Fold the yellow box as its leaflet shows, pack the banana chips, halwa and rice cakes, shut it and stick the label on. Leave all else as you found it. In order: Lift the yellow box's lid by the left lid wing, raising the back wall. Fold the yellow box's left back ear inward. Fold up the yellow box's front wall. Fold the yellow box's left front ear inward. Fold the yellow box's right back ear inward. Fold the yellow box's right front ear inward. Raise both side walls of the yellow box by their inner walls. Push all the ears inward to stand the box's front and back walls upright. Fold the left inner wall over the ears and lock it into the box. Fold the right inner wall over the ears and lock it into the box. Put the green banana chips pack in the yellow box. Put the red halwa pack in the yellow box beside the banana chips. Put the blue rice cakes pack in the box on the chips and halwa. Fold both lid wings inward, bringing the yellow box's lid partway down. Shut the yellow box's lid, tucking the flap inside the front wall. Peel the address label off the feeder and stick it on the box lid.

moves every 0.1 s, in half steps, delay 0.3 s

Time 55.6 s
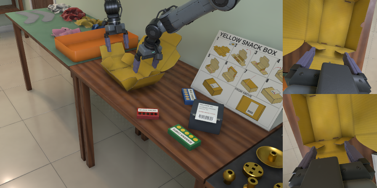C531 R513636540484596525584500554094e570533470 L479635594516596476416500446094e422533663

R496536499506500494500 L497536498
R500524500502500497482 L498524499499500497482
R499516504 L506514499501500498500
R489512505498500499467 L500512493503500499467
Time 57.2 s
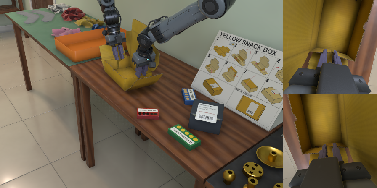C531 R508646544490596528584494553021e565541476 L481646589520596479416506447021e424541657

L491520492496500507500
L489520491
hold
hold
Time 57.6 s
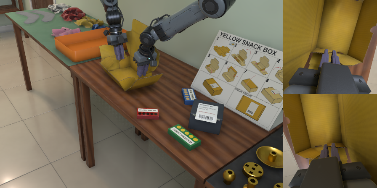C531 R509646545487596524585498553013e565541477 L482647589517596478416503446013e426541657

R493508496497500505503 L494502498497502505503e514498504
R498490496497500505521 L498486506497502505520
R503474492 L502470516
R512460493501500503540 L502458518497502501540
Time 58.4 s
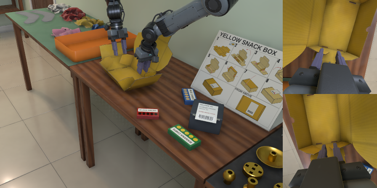C531 R510640544485596524585500553031e567539474 L482639593516596476415501447049e425538661

R500500500500500500540
R500502500500500500540
R500502500500500500540
R500500500500500500540
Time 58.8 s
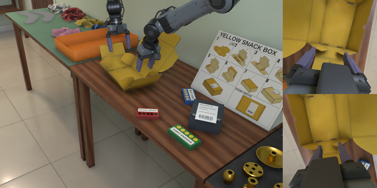C531 R512636542485596525586500551053e568535470 L481636595515596475414500449094e423534663

R500500500500500500540
R502502501500500500527
hold
R500500500
hold
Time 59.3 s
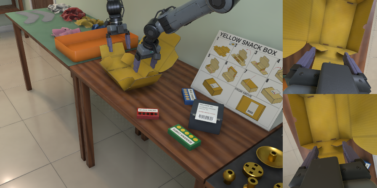C531 R512636542485596525586500551088e568535470 L481636595515596475414500449094e424534663

hold
hold
R491516496497502505500 L494516498498502503500
R484530492494502508500 L489530495494502508500
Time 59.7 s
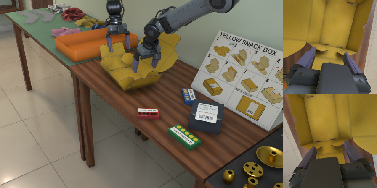C531 R512636542485596525586500551093e568535470 L481636595515596475414500449094e424534663

R482528491496502509500e496512514 L486528493494502508500
R486518493 L488518492497502505500
R487514494 L488512492
R487516494 L489512495501500498500
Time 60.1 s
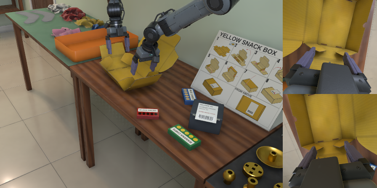C531 R510640541481596523586505550093e568537471 L479640594511595472413496450094e425535662

R492516497501500496500 L495512497503500495500
R500516500503500492488 L501512498504500493488
R502514504 L503512499503498495500
R499516502501500498475 L501514498503498499474
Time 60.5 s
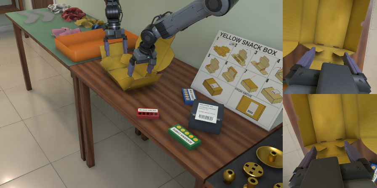C531 R506641539481595524587505550093e567538471 L476642593511595472413496451093e424536661

R497518505500500500500 L501514496502500501500
R497514505499500502480 L501510496500500500488
R498512503499500502500 L502508494499500502500
R498510503499500502496 L503506492499500502495
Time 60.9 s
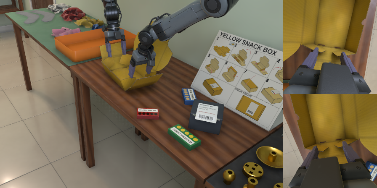C531 R507643540485596525587500550075e566539471 L477643592514596474413500450067e423537661

R497510505499500502500 L502508494499500502500
R497510505 L501508496
L501508498499500502500
hold
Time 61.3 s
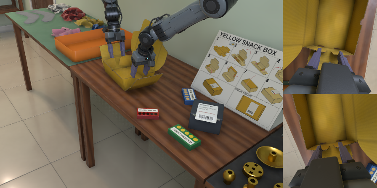C531 R506644541483596525587502550056e565540473 L478644591514596474413499451056e424538660

L500506500
hold
R500510500500500500487 L500508500502500501489
R501514503496500502500 L501510498
R500518507492500504478 L505514496502498501481
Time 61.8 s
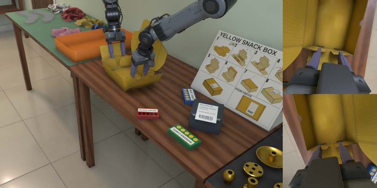C531 R506644541483595524587503550056e565540473 L478644591513595473413498451056e424539660

R499520509494500506500 L507516497502498504500
R500516507494498506493 L508512496501498503496
R503518502493500507500 L508512496501498503500
R502516504494500508500 L506512499499500504500
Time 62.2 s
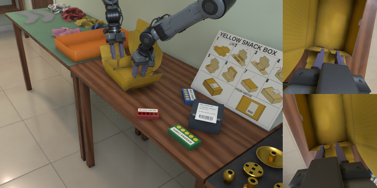C531 R505645542480596522586507550033e565541475 L478646590512596474413498450034e425540659

hold
hold
hold
R503516499 L492472509500488500500
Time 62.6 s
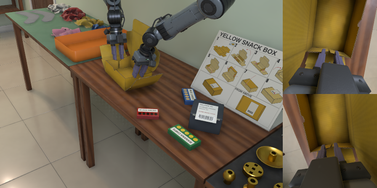C531 R505646543474595518585514550028e565542478 L479646589509596473413494450030e428541658

R504518501 L482438512497476501490e462462528
R504520501 L477432513492462504500
R503522499 L482442512488448507484
L481454521485438509500
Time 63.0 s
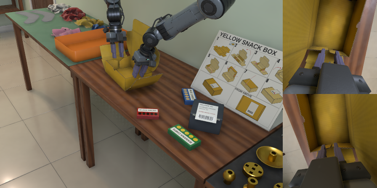C531 R505646543474595518585514550028e565542478 L477640590511596473418493443032e424537661

L477464535482436512500
L474472550480438513500
L474478557478440515500
L471484558478440519500
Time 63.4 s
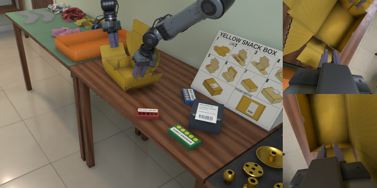C531 R505647543474595518585513550028e565542478 L473629595517593469451481415016e411528664

L474492557478440519500
L477504552478442519500
L482516548477442521503
L486530539480448520500
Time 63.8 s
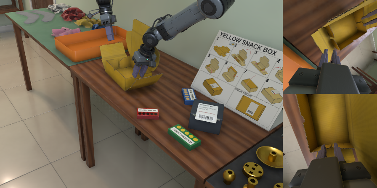C531 R505647543475595518585513550028e565542478 L467626607522590463498462407016e402517667

L489542531485458516520
L497552512489474509500
L506556494493488503533e523540491
L517536475494496498500
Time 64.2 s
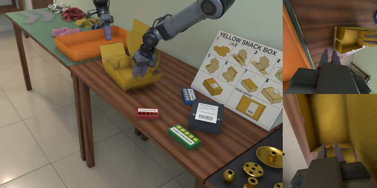C531 R505647543475595518585513550028e565542478 L464631615524588458535452419023e399515667

L525510459493500496514
L535494444492500494500
L538488439490500493500
L537490443491498492500
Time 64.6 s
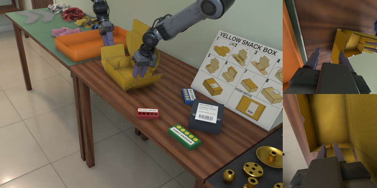C531 R505647543475595518585513550028e565542478 L467639611527584454542446427064e404523664

L536498449492496490500
L534508460498494489500
L535516465502492487500
L537520474507488486500
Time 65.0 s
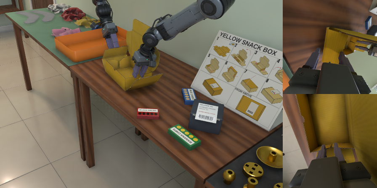C531 R505647543475595518585513550028e565542478 L474638598532579447540438432064e406529662

L534524482513484484493
L528524490520482484500
L524520497525482488483e495528471
L518516502530484491500
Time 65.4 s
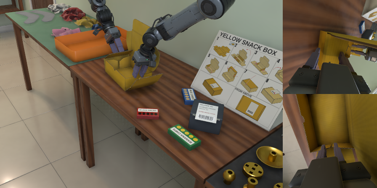C531 R505647543475595518585513550028e565542478 L481641593543577452538436433064e406534658

L513514506534486492492
L509516504535486494500
L512518503535488494496
L512520503535490497500
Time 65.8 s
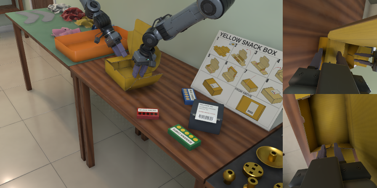C531 R505646544474595519585513550028e565542478 L486645592555579473542447426043e405540651

L510522499536492500500
L507524500537494503500
L504524501536496504500
L502524501535498509500e532540444
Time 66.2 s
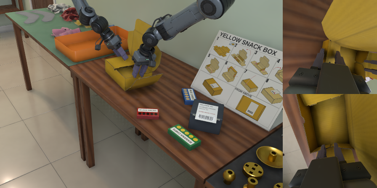C531 R505646544475595519585513550028e565542478 L487648593558582500547466419037e404547642

L501526503534500513500
L501526506535502516500
L497524505531500515489
L494514506518500509500
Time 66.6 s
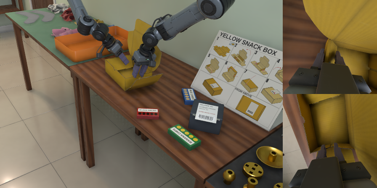C531 R505646544475595519585513550028e565542478 L488652592554581523550491414037e408556630

L497508505502500501490
L498506503493500496490
L496506507493498496490
L494506508493498496490
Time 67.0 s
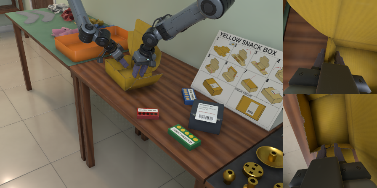C531 R505646544475595519585513551028e565542478 L488656594547580536550509414031e414562620

L492506512491500496490
L493506510497500498490
L493504510502498501490
L494504508503498502491
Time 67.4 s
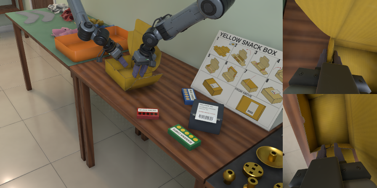C531 R505646544474595519585513551028e565542478 L487656594552581528550498413021e411559625

L494504508503498502491
L496504507503500502492
hold
hold
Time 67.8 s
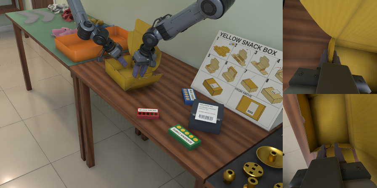C531 R505646544474595519585513551028e565542478 L487656594552581527550497413016e411559625

hold
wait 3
L494504508498500499500
L494504508494500498500
L493504510491500496500
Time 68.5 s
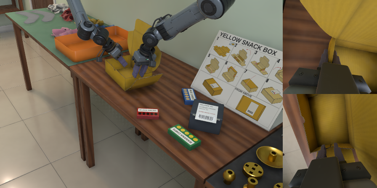C531 R505646544474595519585513551028e565542478 L487656595552581528550497414015e411559625

L494504508489500495493
L493504510502500501493
L493504510515500510493
L494504508521500512500e524516475
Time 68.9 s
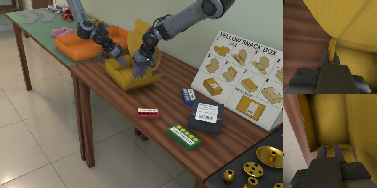C531 R505646543474595519585513551028e565542478 L487656595554581525550493414014e409558626

L496504507522500514500
L498502503512498508500
L499502502499498502500
L500504500492498497500
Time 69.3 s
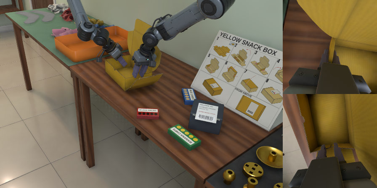C531 R505646544475595519585513551028e565542478 L487656595550580533550505413014e412560624

L499502502491498496500
L499502502495498497500
hold
hold
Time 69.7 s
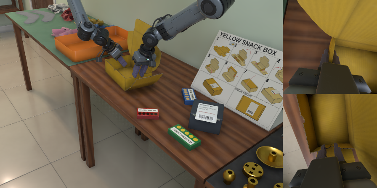C531 R505646544475595519585513550028e565542478 L487656595551581530550501413013e412560624

L498510503498500499504
L499516502500500500500
L499524502
L499530502502500501515
L499528502
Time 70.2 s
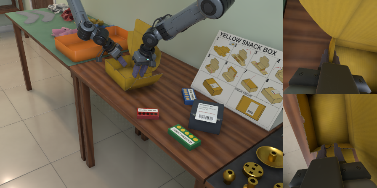C531 R505646544475595519585513550028e565542478 L487656595551581529550500413013e411559624

hold
hold
L501514503
L492492497504500498500
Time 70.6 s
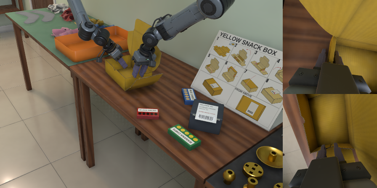C531 R505646544474595519585513550028e565542478 L486658595549583528550500413028e411559624

L482466491501500503496
L476454486493498514500e484482528
L477452487484498528494
L485460490480500534500
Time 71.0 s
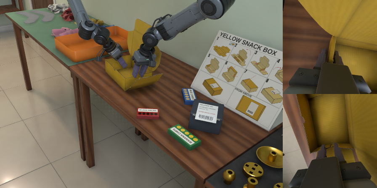C531 R505646544474595519585513550028e565542478 L485656594547584528550501413028e411559625

L486468488479500536500
L490472493480500534493
L493478496482502531500
L497482498484502528500
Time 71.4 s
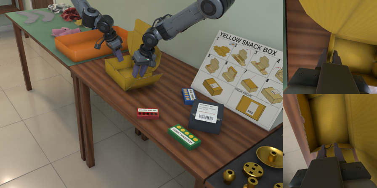C531 R505646544474595519585513550028e565542478 L481647591528595517550501414022e407555632

L497486501485500526495e472524386
L494494501489500517500e487518415
L495500504496500507497
hold
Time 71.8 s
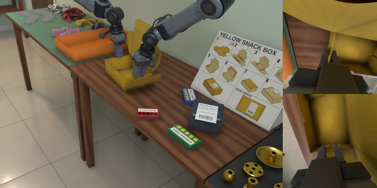C531 R505646544474595519585513550028e565542478 L479642590505600504550501413010e398555622

L502500501500500500497
L502506501
L502512501
L500516500
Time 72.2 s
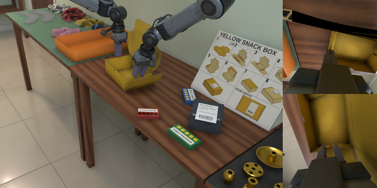C531 R505646544475595519585513550028e565542478 L479642590500600500550500413000e396557611

L499518502
L499524502
L497530501
L497532501
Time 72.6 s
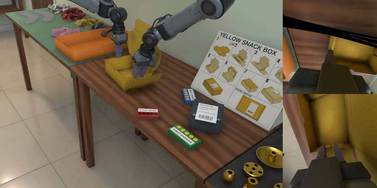C531 R505646544475595519585513550028e565542478 L479643590500600500550500413000e397557611

hold
hold
L497510501
L497492501502500501536
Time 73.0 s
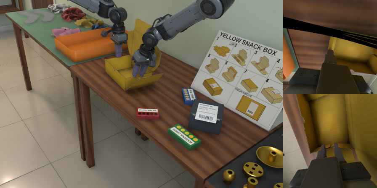C531 R505646544475595519585513550028e565542478 L479643590500600500550500413000e397557611

L499490502
hold
L500498500
hold
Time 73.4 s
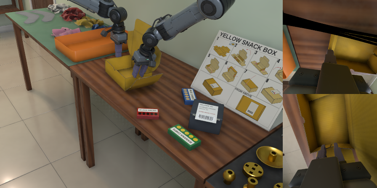C531 R505646544474595519585513550028e565542478 L479642591499600501550501413000e397558611

hold
L503500499501500498500
L506508499506500487500
L507514500512500474500e524478612
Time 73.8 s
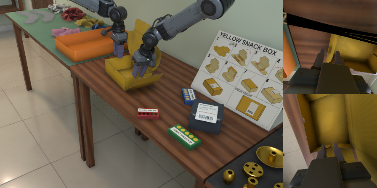C531 R505646544474595519585513550028e565542478 L479642591500600501550501413036e397557611

L504518508516500472500e535478600
L503520507517500471500e539490564
L514528512520500466500e544504531
L522536517524498461494
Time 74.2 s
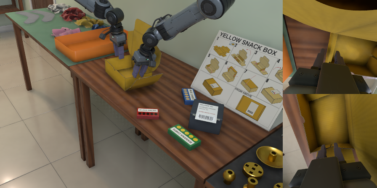C531 R505646544474595519585513550028e565542478 L480644590512599507550500413036e400555624

L527540518525498459500
L523544513521500464478
L515534510512500474500
L504518508503500488476
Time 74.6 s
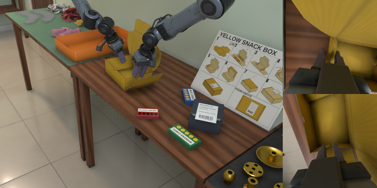C531 R505646544474595519585513550028e565542478 L484651593538590523550501414036e409555632

L499512504
hold
hold
hold
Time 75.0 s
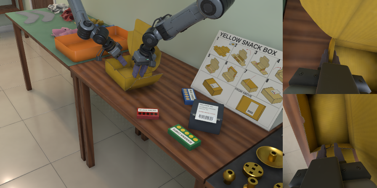C531 R505646544475595519585513550028e565542478 L487655595551581528550499413013e412559626

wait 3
L501518503500500500504
L501526503
L501534503
L499538502502500501515
hold
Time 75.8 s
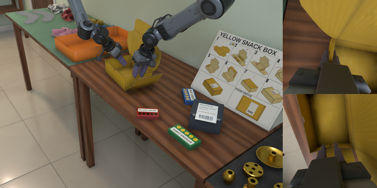C531 R505646544475595519585513550028e565542478 L487655595551581529550499413013e412559626

L499528502
L499528502
hold
hold
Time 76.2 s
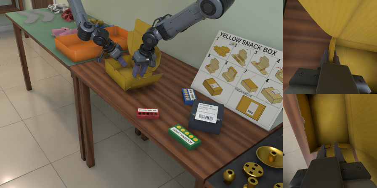C531 R505646544474595519585513550028e565542478 L487657595551581529550500413013e412559625

L499516502
L491492496503498499500
L479468491499498504496e490492512
L474454485492500516500
